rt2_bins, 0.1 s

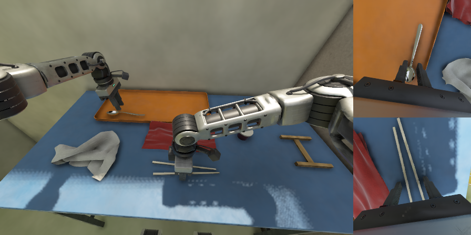R 324 -9 14, 0 0 -100, -100 1 0, 56. L 590 293 63, 0 -14 -99, -100 1 0, 24. Base. Camera 121 4 467, 70 3 -71, 4 -100 0

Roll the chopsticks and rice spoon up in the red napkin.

0 128 128 128 128 128 128 217 128 128 128 128 128 128 198 128 128 128
